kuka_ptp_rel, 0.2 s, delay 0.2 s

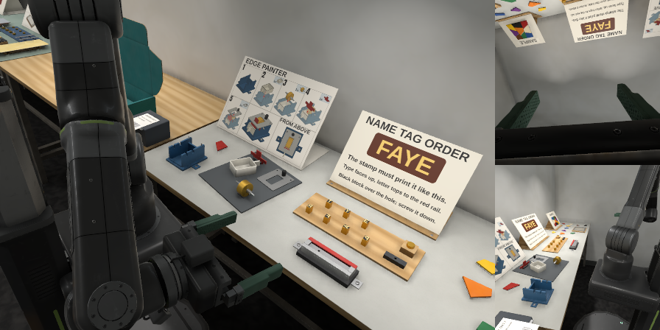R joints 112 35 91 76 102 55, 109 -408 302, 100 -6 -7, 7 100 6, 110. Torso joints 443. Camera -159 -689 714, 55 62 -57, 78 -62 7

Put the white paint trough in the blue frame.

PTP_REL {A1 0.04, A2 0.09, A3 -0.11, A4 -0.02, A5 0.04, A6 0.01}
SET_torso({t1 -18.1})
